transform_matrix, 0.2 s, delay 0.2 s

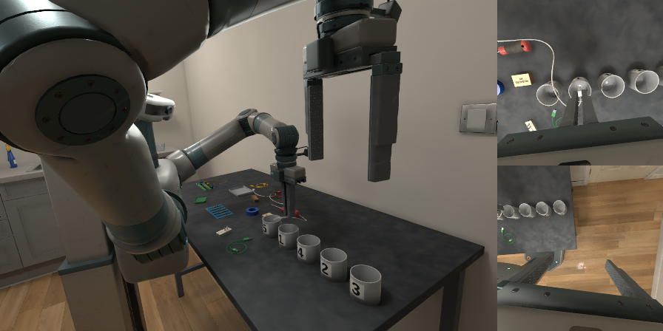R 360 -484 401, 0 0 -100, 0 -100 0, 128. L 475 -43 122, 1 1 -100, 23 -97 0, 10. Base. Camera 133 -792 488, 27 94 -23, 95 -29 -8
right matrix: 1.000 0.000 -0.002 0.360 0.000 -1.000 0.003 -0.484 -0.002 -0.003 -1.000 0.401; gripper: 0.128
left matrix: 0.972 0.233 0.010 0.475 0.233 -0.972 0.005 -0.043 0.011 -0.003 -1.000 0.122; gripper: 0.010
base: 0.000 0.000 0.000

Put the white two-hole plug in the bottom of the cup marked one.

right matrix: 1.000 0.000 -0.001 0.360 0.000 -1.000 0.002 -0.484 -0.001 -0.002 -1.000 0.401
left matrix: 0.974 0.225 0.000 0.465 0.225 -0.974 -0.002 -0.046 0.000 0.002 -1.000 0.104; gripper: 0.000
